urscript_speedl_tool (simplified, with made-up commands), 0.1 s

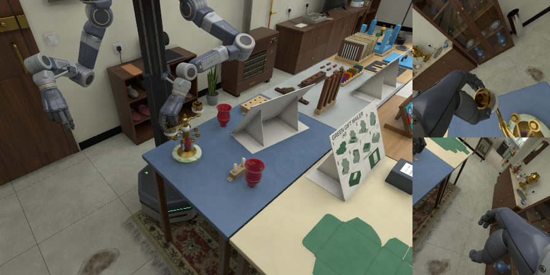R -548 610 857, 1 100 -1, 56 -1 -83, 60, tips 15 9 124, 24 84 125, 6 84 125, -10 40 66, -21 39 59. L -157 671 921, 1 100 0, 58 0 82, 42, tips 15 -19 124, 23 -76 126, 6 -76 125, -10 -42 56, -22 -42 51. Base. Camera 917, 0 63 78, 100 0 0

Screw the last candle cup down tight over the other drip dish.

right: speedl(in_tool([0.000, 0.000, 0.000, 0.00, 0.00, 0.00]), a=5)
right: rq_move(95)
right: set_thumb([0.000, 0.000, 0.000])
right: set_index([0.000, 0.000, 0.000])
right: set_middle([0.000, 0.000, 0.000])
right: set_ring([0.000, 0.000, 0.000])
right: set_little([0.000, 0.000, 0.000])
left: speedl(in_tool([-0.010, 0.001, 0.001, 0.04, -0.05, 1.31]), a=5)
left: rq_move(183)
left: set_thumb([0.000, 0.000, 0.000])
left: set_index([0.000, 0.000, 0.000])
left: set_middle([0.000, 0.000, 0.000])
left: set_ring([0.000, 0.000, 0.000])
left: set_little([0.000, 0.000, 0.000])
set_base([0.000, 0.000, 0.00])
